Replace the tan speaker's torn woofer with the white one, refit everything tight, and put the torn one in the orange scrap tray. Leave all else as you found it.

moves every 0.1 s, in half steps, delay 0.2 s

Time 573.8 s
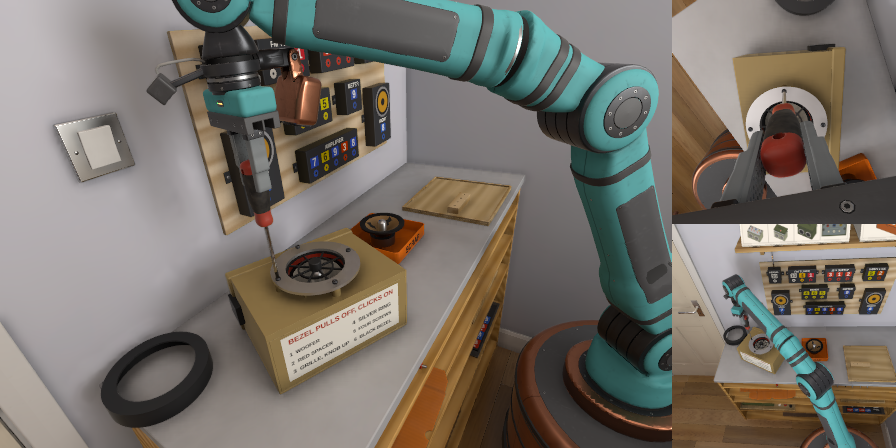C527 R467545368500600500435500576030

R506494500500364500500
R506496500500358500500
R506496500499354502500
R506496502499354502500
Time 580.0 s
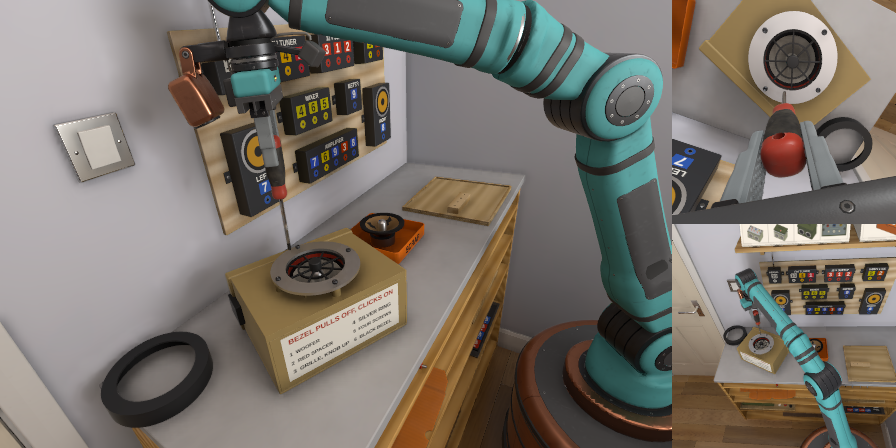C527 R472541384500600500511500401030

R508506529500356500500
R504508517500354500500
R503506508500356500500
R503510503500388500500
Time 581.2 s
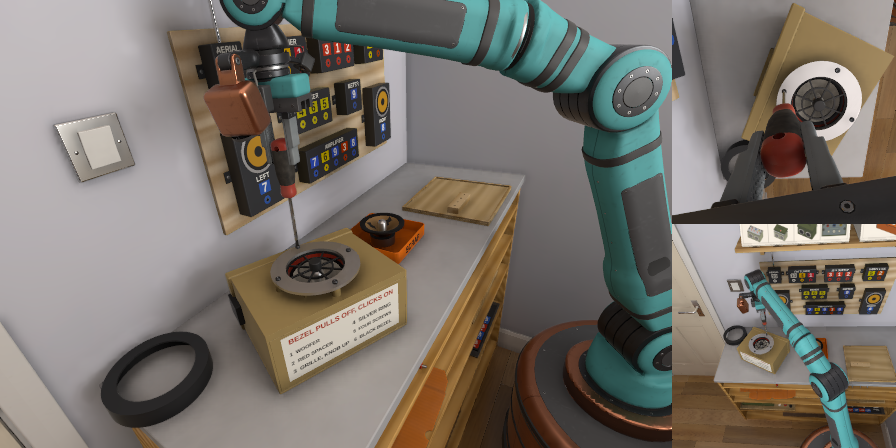C527 R474545392500600500588500452030

R503504499500650500500
R503504497502650501500
R503504497502650501500
R501504498501650498500
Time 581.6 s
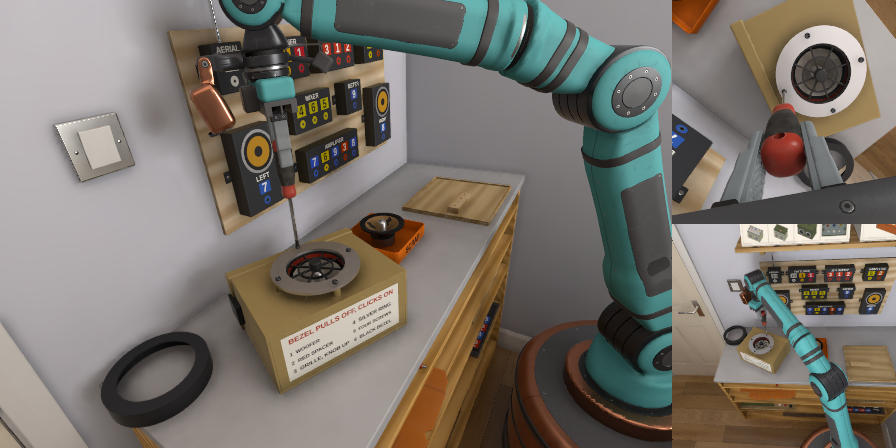C527 R474545392500600500516499401030

R501504498500650500500
R500504500500650500500
R501504498500650500500
R500504500501650498500
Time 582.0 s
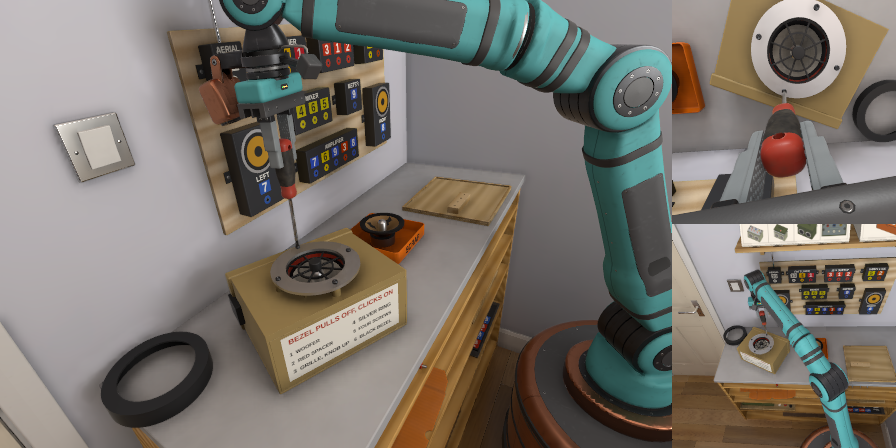C527 R474545392500600499448500415030

R498504499501650498500
R498504499501650498500
R500504500501650498500
R499504502500650500500
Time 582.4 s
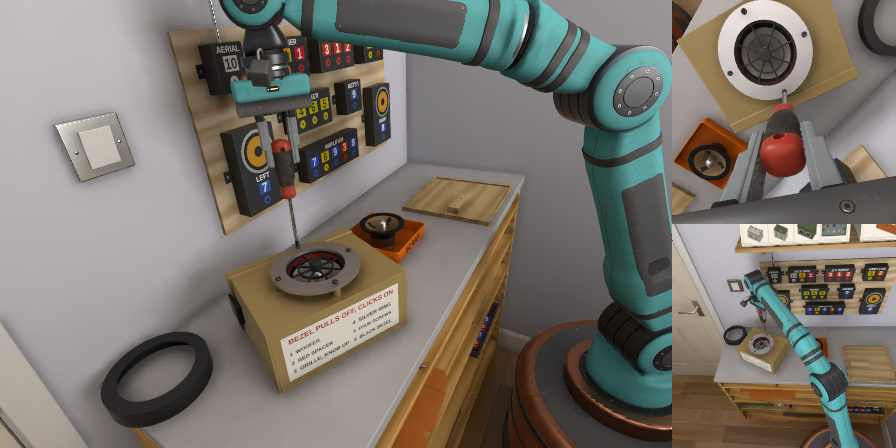C527 R474545391500600499402500479030

R499504502500650500500
R499504502500646500500
R499504502500612500500
R501504503500570500500
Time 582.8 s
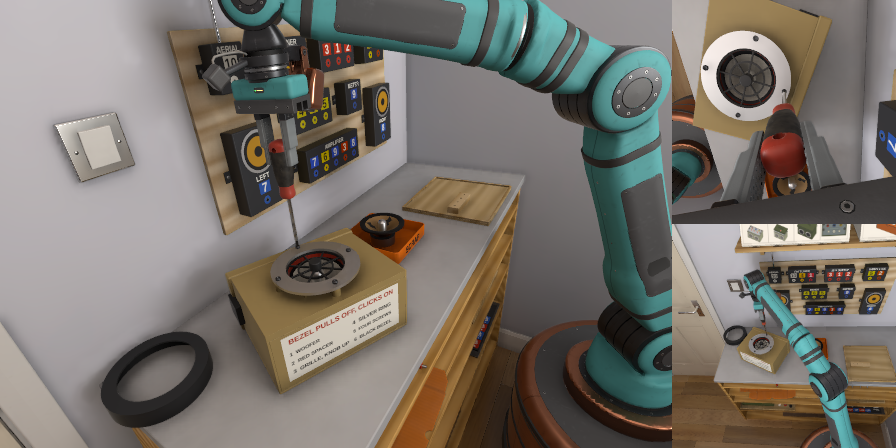C527 R473545391500600500418500557030

hold
hold
hold
hold
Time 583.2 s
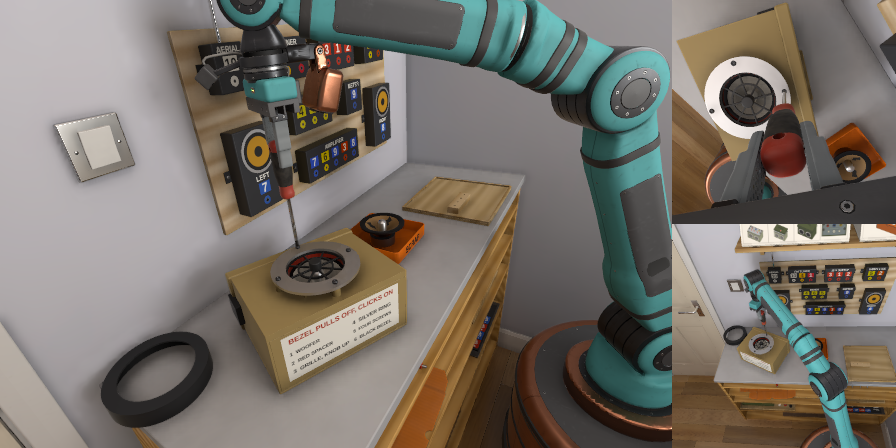C527 R473545392500600500454500589030

R502496501
R503488499500494500500
R503488499500454500500
R504488500500410500500
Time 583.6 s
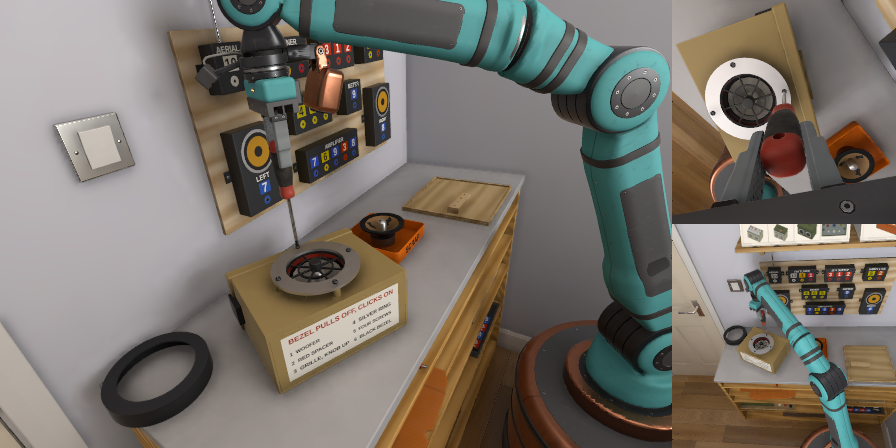C527 R473545392500600500455500589030

R506490500499374502500
R506494500499358502500
R504496500499352502500
R506496500502352501500
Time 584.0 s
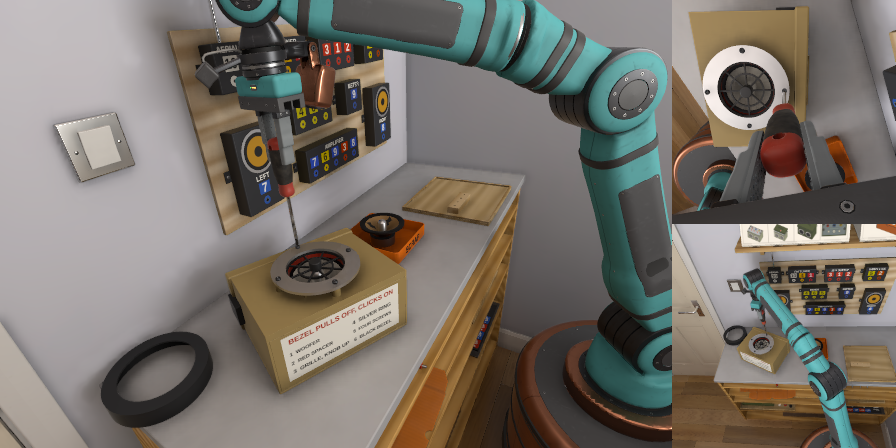C527 R473544391500600500425501566030

R506496500502352501500
R506496500500350500500
R506496502500350500500
R506498502499350502500
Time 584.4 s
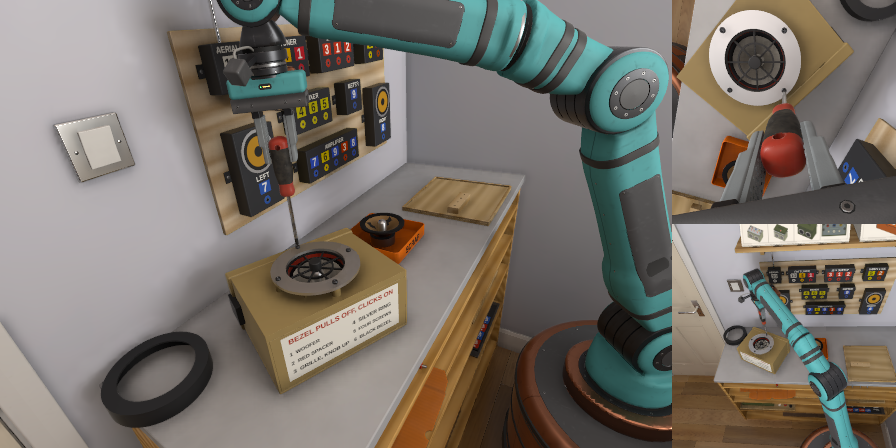C527 R474543391500600500400500492030

R505498504499350502500
R505496504499350502500
R503496503500350500500
R503498503500350500500
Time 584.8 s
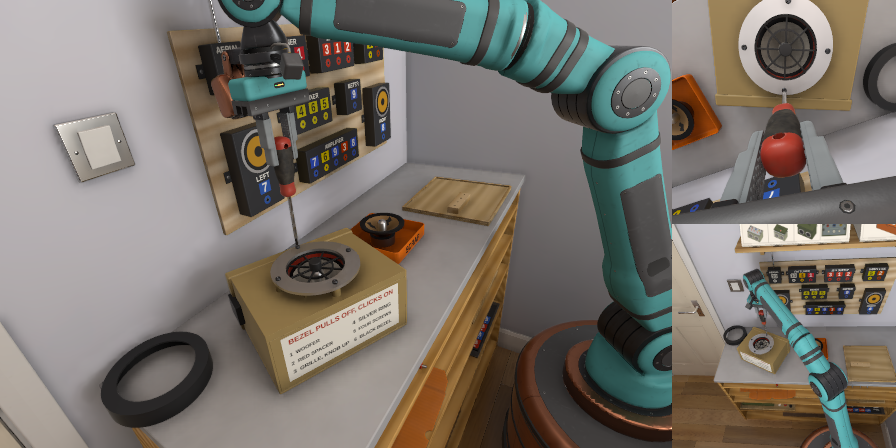C527 R474544391500600500439500421030

R503498503500350500500
R503496503498350499500
R501496503498350499500
R501496503500348500500
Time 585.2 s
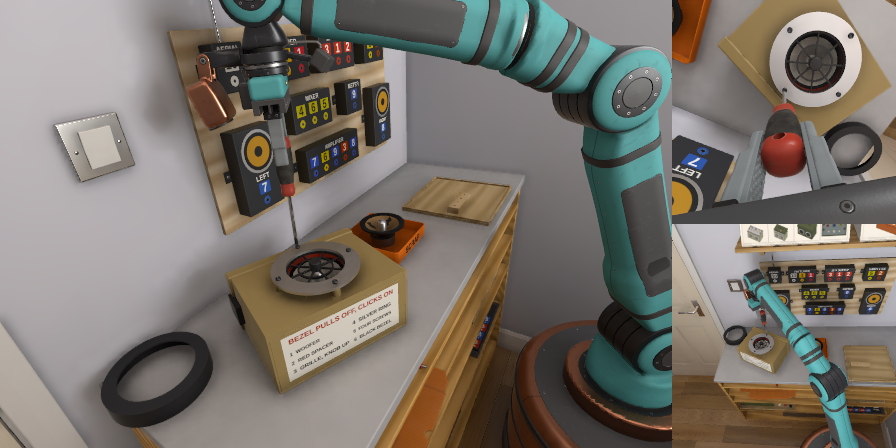C527 R474544392500600500527500404030

R501498503500348500500
R501496503500350500500
R501496503500350500500
R500498500500350500500
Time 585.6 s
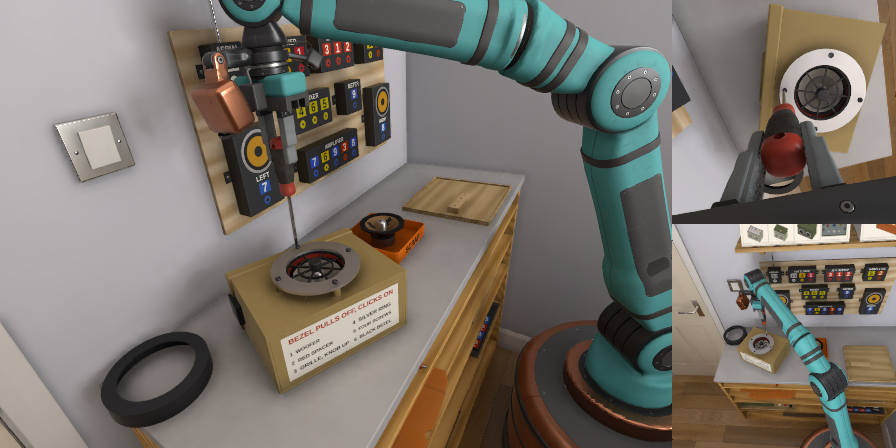C527 R474544392500600500584500446030

R500498500500354500500
R502504501500390500500
R502508501500440500500
R504508501500514500500
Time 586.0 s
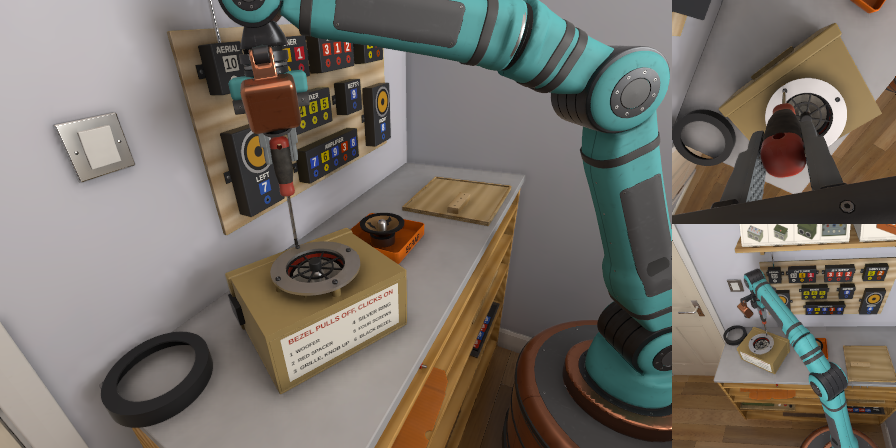C527 R473544392500600500597500525030

R504504501500578500500
R504502501500620500500
R504502501500640500500
R504502500500648500500
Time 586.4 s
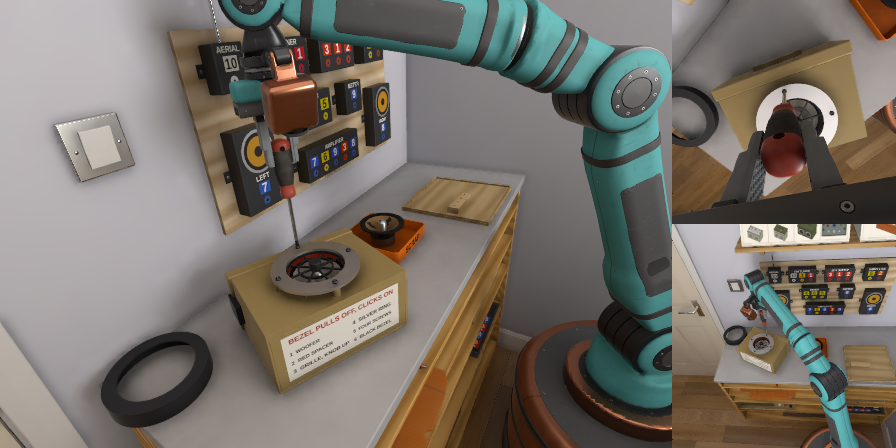C527 R474545392500600500596500527030

R504502500500652500500
R504502500500652500500
R504502500500652500500
R504502500500652500500
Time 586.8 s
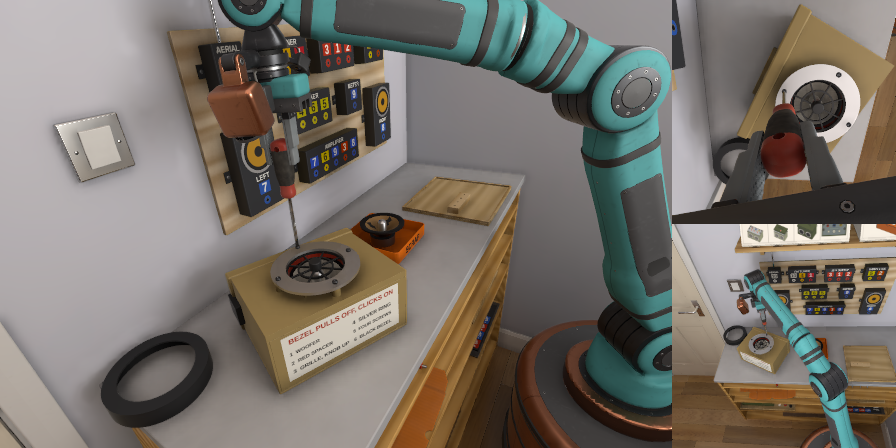C527 R474545392500600500591500459030

R504502500500654500500
R503502497500654500500
R503502497502654501500
R501502496503652499500
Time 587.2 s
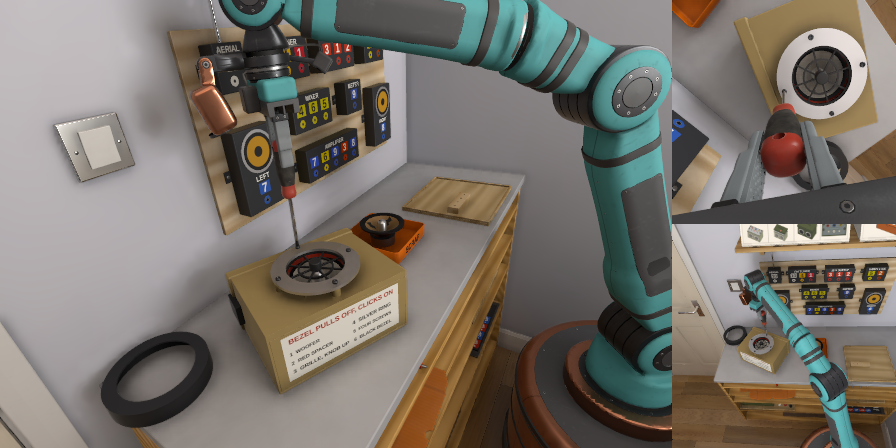C527 R474545392500600500532500405030

R501502498500652500500
R500502500500652500500
R500502500500652500500
R500502500500654500500
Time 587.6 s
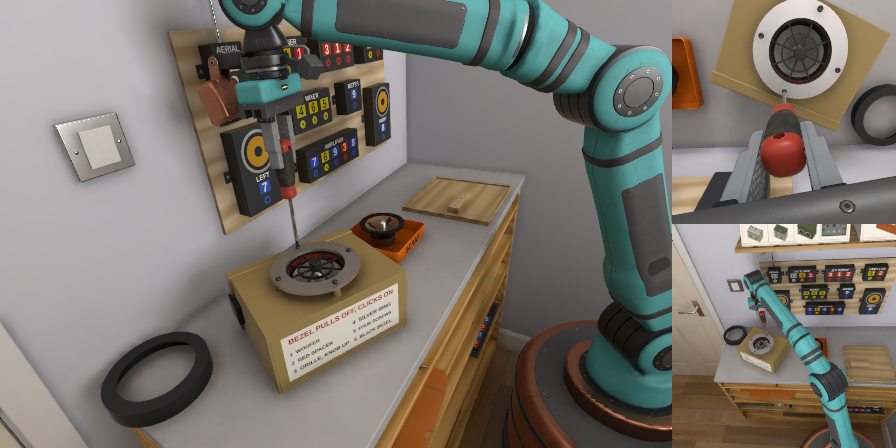C527 R474545391500600500451500413030

R500502500500654500500
R500502500500654500500
R500502500500652500500
R499502502501652498500
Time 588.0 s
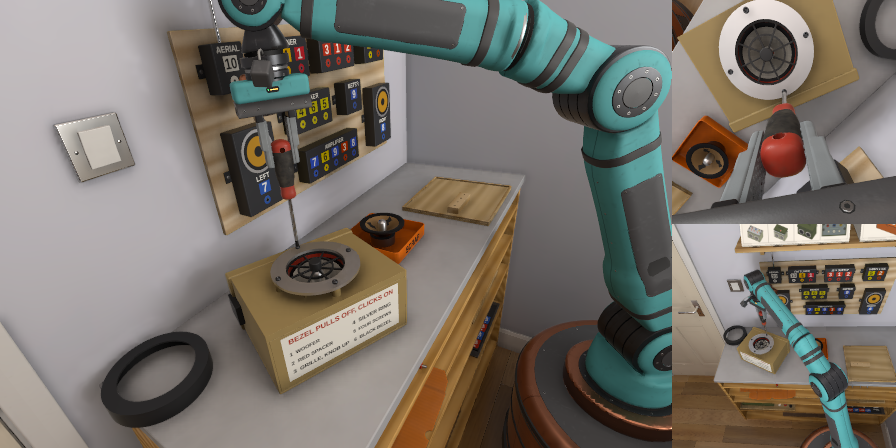C527 R474545391500600500403500477030

R499502502501652498500
R499502502500650500500
R501502503500616500500
R501502503500570500500
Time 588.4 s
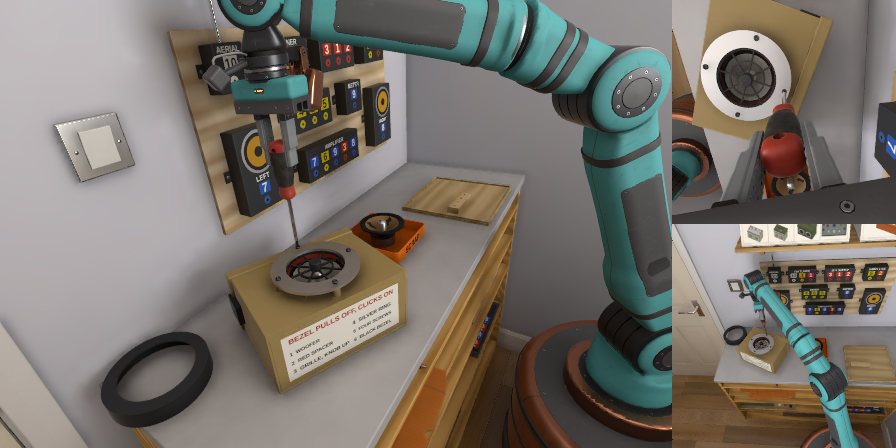C527 R473545391500600500417500556030

hold
R502502501
R502502501500506500500
hold
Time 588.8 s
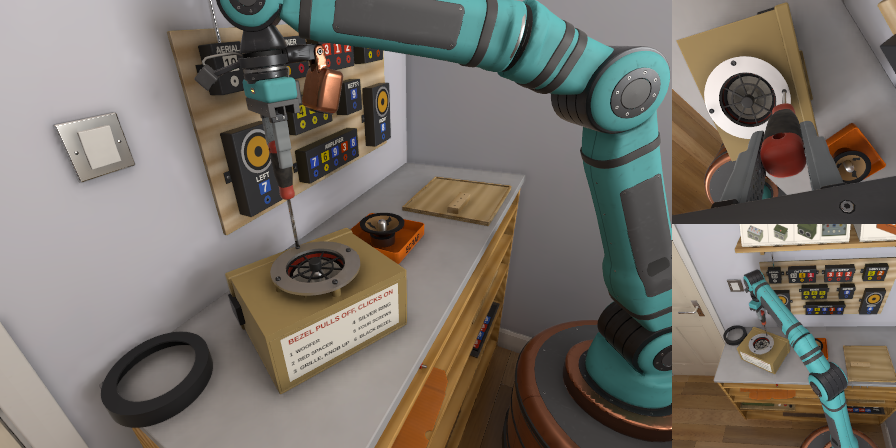C527 R473545391500600500454500589030

hold
R504496501
R504488501500494500500
R504488500500456500500
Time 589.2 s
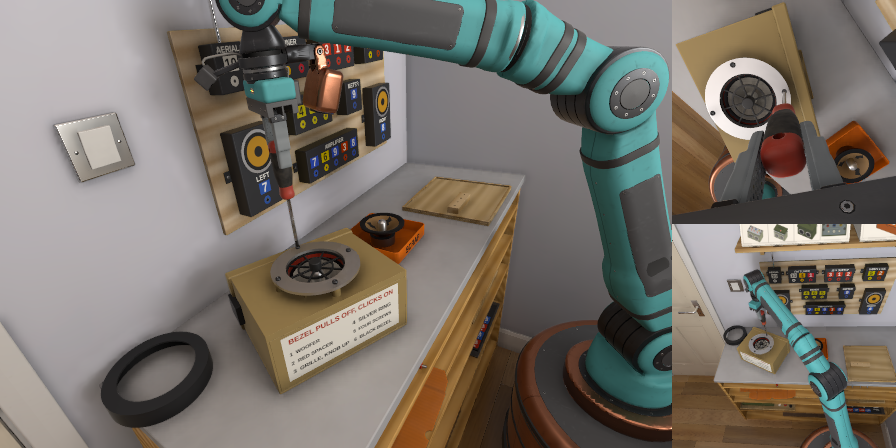C527 R473545391500600500455500589030

R504488500500410500500
R507492498500374500500
R506494500499358502500
R506496500499352502500
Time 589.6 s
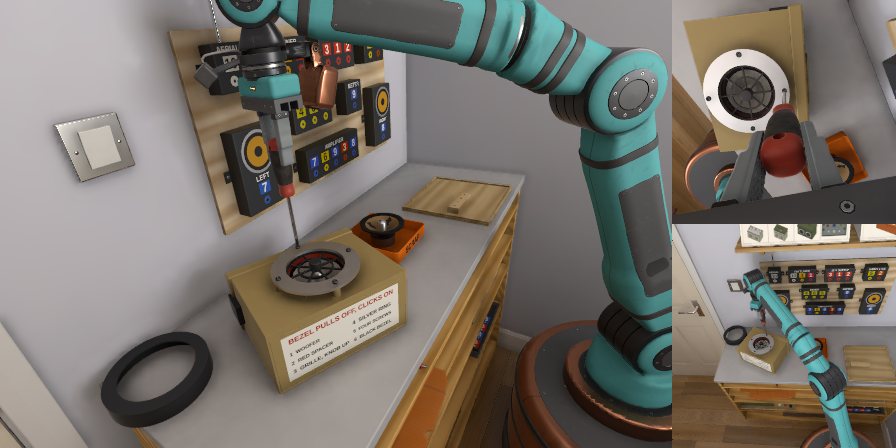C527 R473544391501600500432501573030

R506496500499352502500
R506496500500350500500
R504496501500350500500
R506496502499350502500
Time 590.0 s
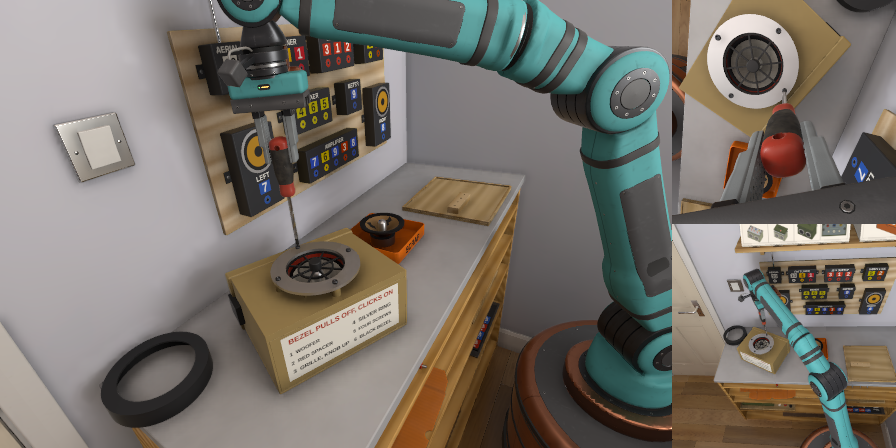C527 R474544391500600500400500491030

R505498504499350502500
R505496504499350502500
R505496504500350500500
R503498503500350500500
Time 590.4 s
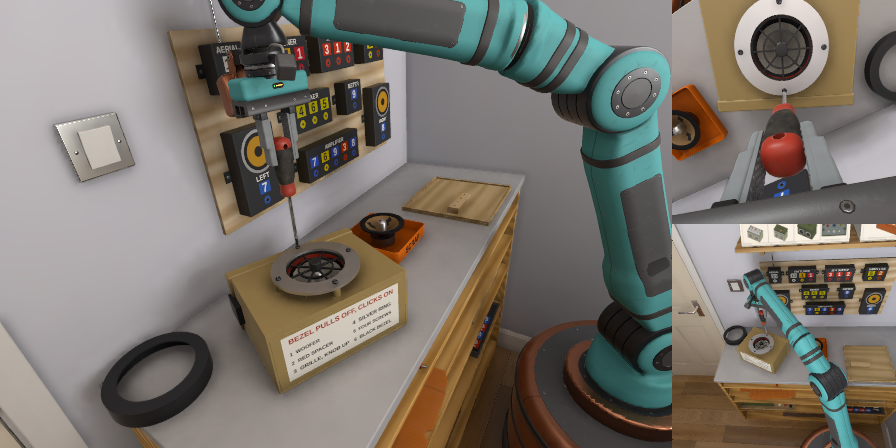C527 R474544391500600500431500428030

R503498503500350500500
R503498503500350500500
R503496503498350499500
R501496503498350499500
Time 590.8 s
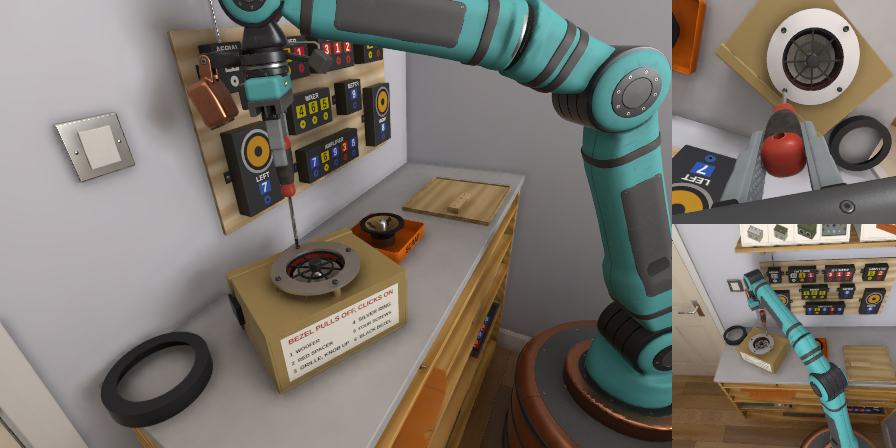C527 R474544392500600501506500400030

R501496503498350499500
R501496503500350500500
R501496503500350500500
R502498501500348500500
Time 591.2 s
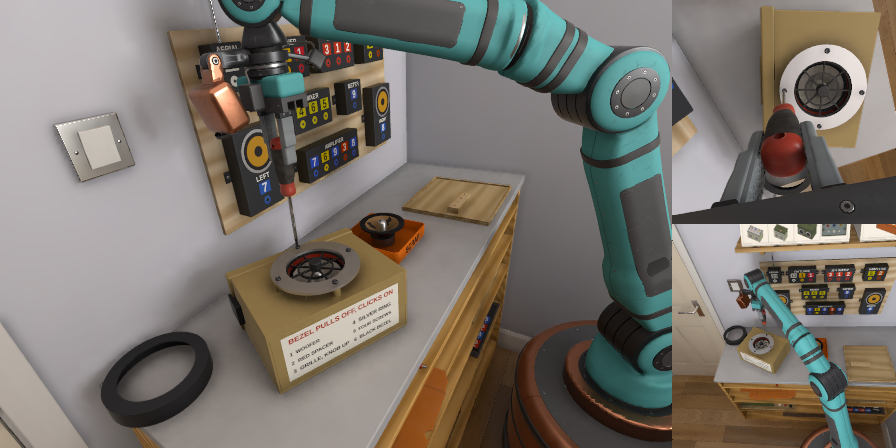C527 R474544392500600500584500445030

R500498500500348500500
R500498500498354499500
R502502501500392500500
R502508501500442500500
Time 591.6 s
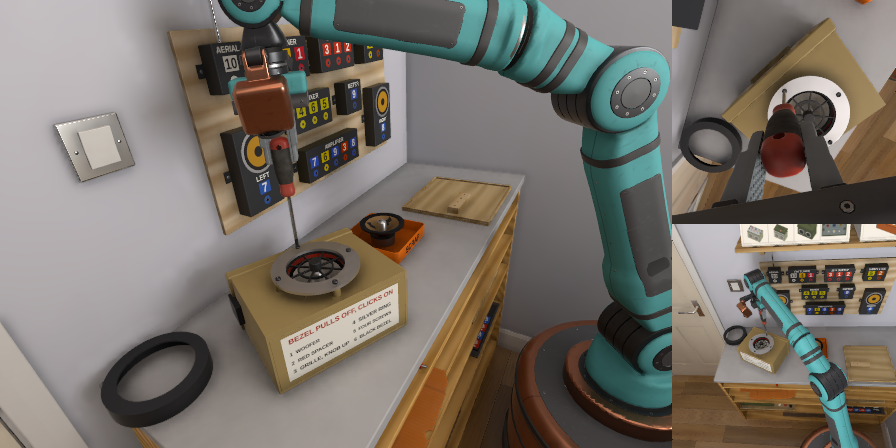C527 R473544392500600500599500515030

R504508501500514500500
R504504501500576500500
R504502501500620500500
R504502501500640500500
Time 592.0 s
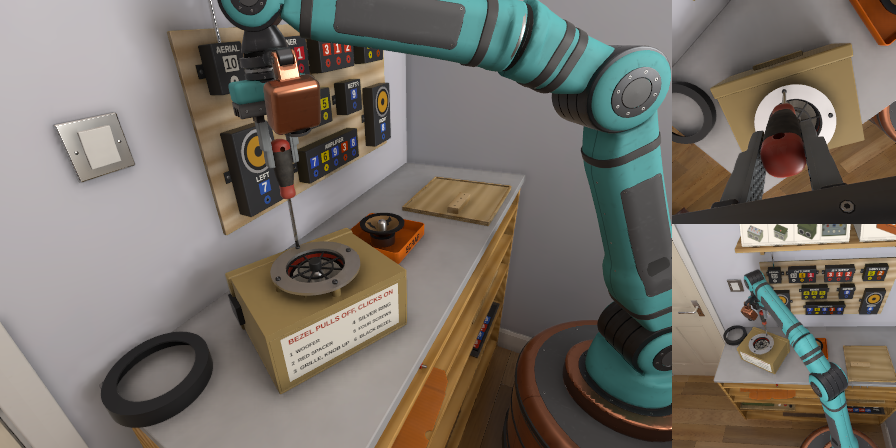C527 R473545392500600500591500541030

R504502501500648500500
R504502500500650500500
R504502500500652500500
R504502500500652500500
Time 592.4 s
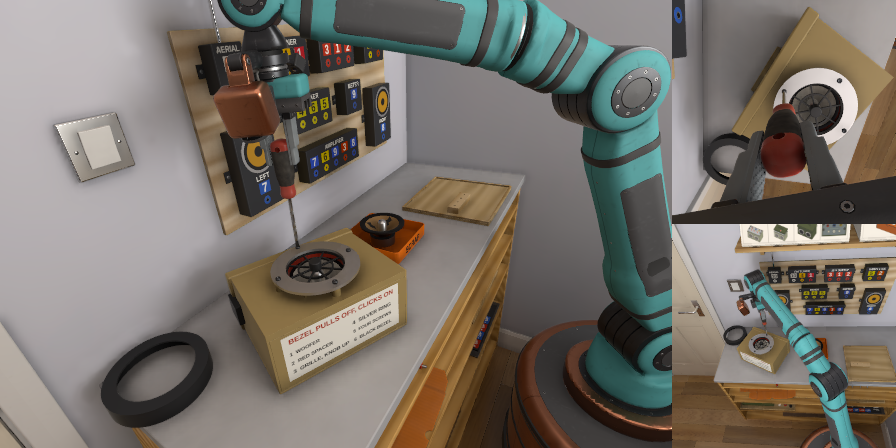C527 R474545392500600500591500459030

R504502500502654501500
R504502500502654501500
R503502497502654501500
R503502499500652500500
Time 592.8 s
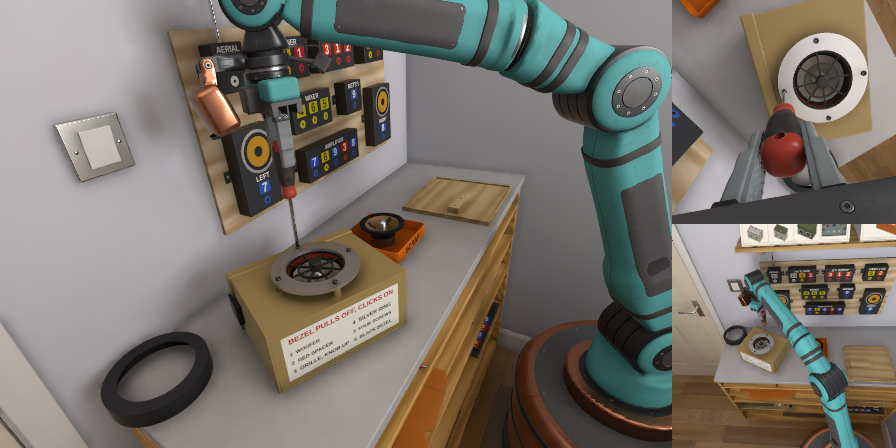C527 R474545392500600500541500409030

R503502499500652500500
R501502498500652500500
R501502498501652498500
R501502498501654498500
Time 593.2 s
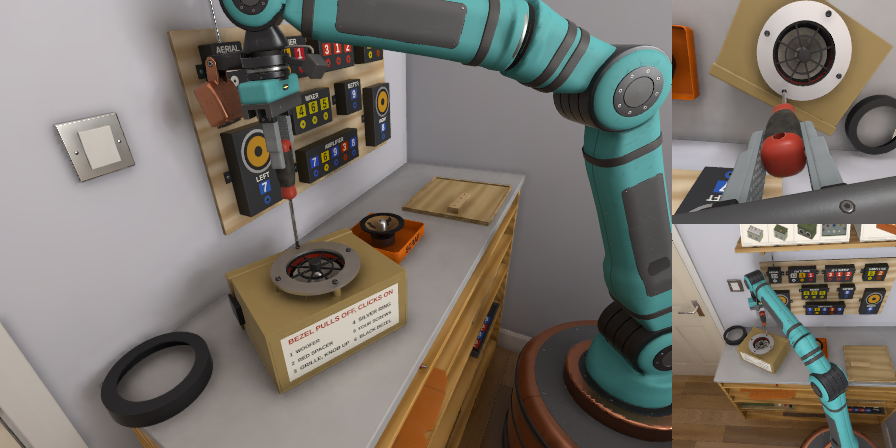C527 R474545392500600499461500408030

R500502500501654498500
R500502500500654500500
R500502500501652498500
R500502500501652498500
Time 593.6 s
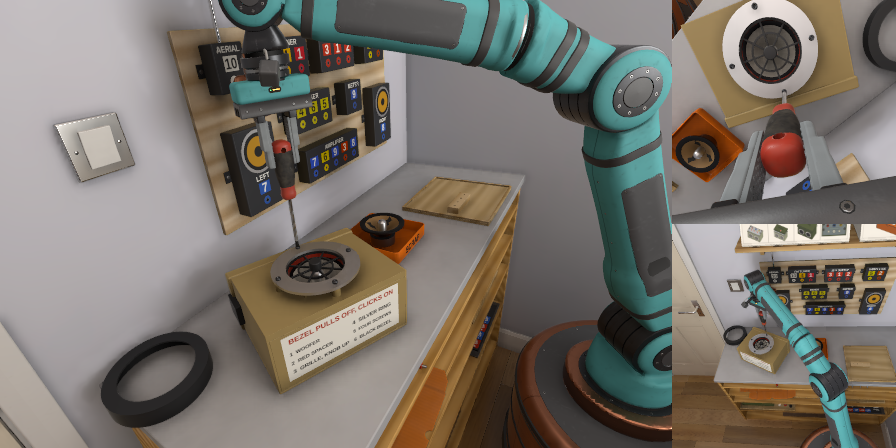C527 R474545391500600499403500477030

R500502500501652498500
R499502502500652500500
R501502503500650500500
R501502503500616500500
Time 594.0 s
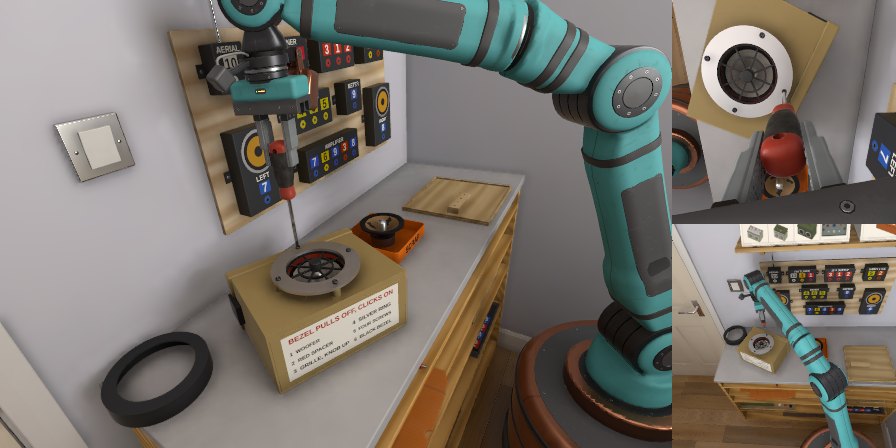C527 R473545391500600500417500556030

R501502503500572500500
hold
hold
hold
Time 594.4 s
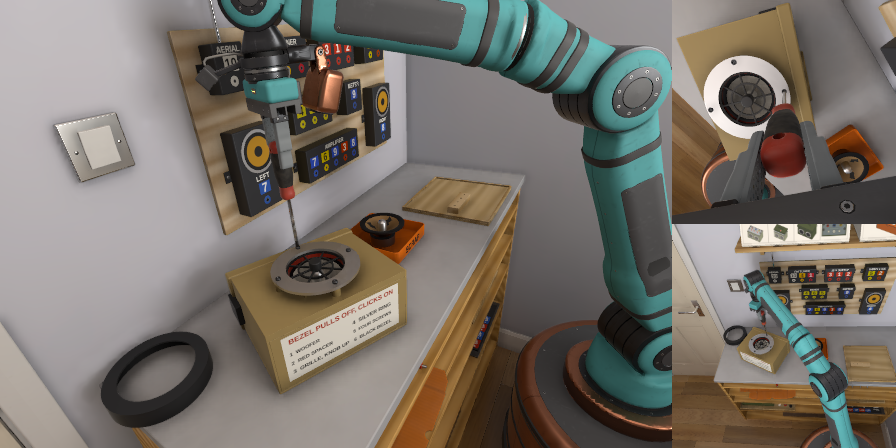C527 R473545391500600500453500589030

hold
R502496501
R502490501500494500500
R502488501500456500500
R504486500500414500500
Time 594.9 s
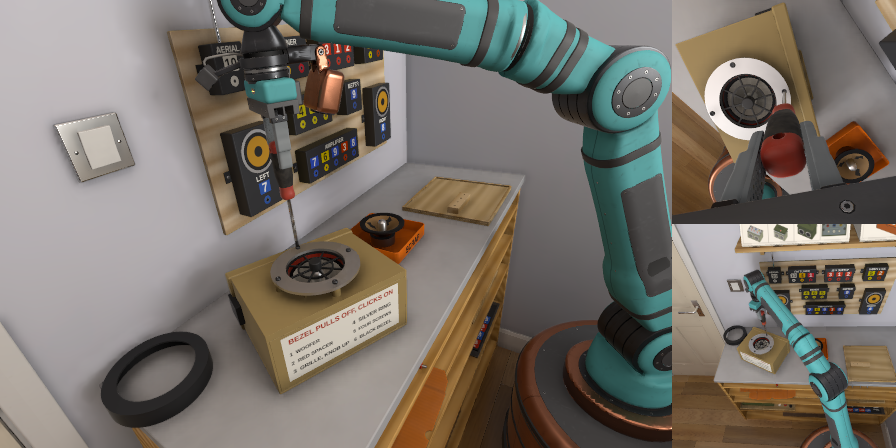C527 R473545391500600500455500589030

R506490500500380500500
R506494500500364500500
R506498500500356500500
R506498500500354500500
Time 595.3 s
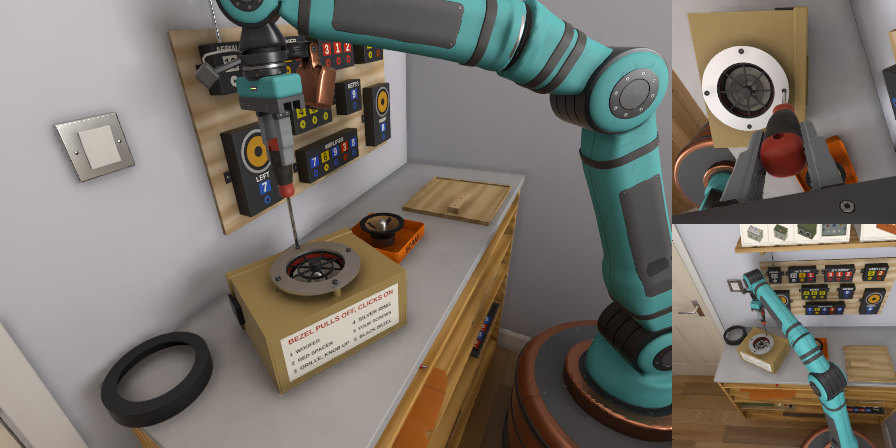C527 R473544391500600500426500568030

R506496500499354502500
R506496502499354502500
R506496502499356502500
R506498502500354500500
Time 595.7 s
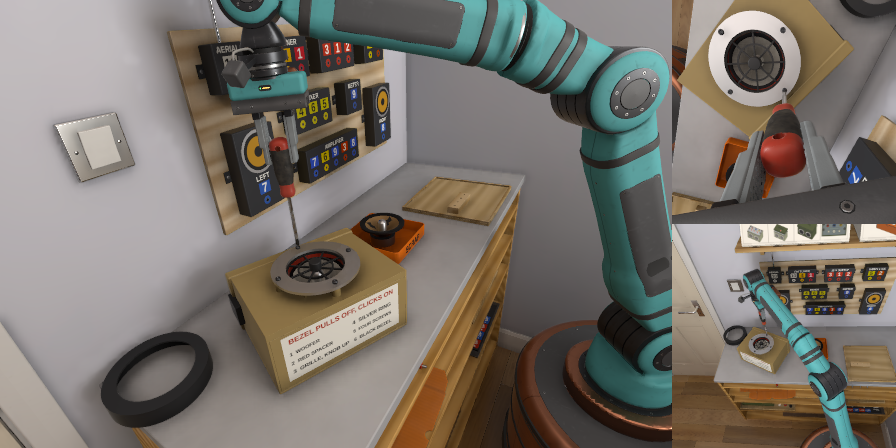C527 R474544391501600500400501495030

R504498501500354500500
R503498503500354500500
R503496503500354500500
R503496503499356502500
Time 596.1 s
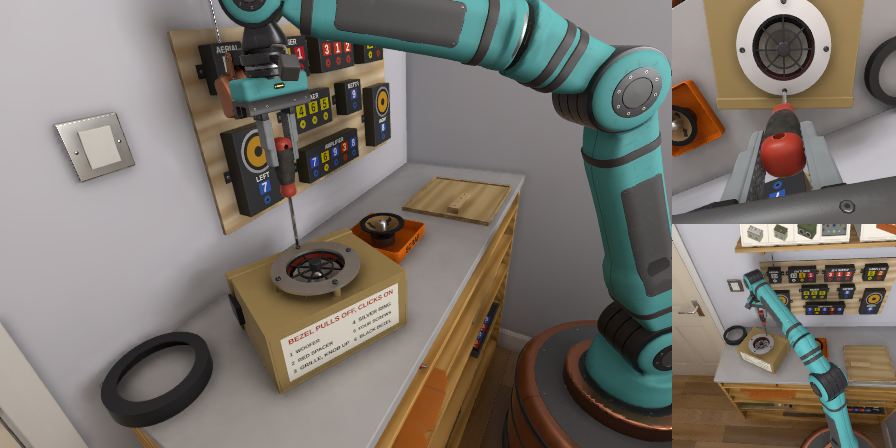C527 R474544391500600500434500425030

R503496503499354502500
R503498503498362499500
R503504503500398500500
R504510501500450500500
